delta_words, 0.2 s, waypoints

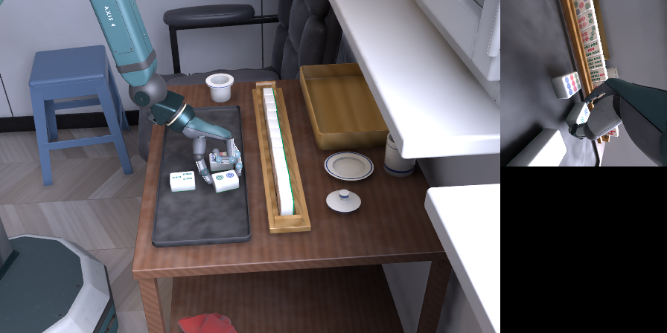R -83 751 1002, 17 88 -43, 93 -1 36, 29, tips 15 20 125, 15 83 126, 7 44 66. Camera 779, -2 59 81, 100 3 0

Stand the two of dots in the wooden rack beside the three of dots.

R left 1 up 4 near 1 tipnear 2 ccw 3 tipright 1 close 14t500504499i500496500m500500500
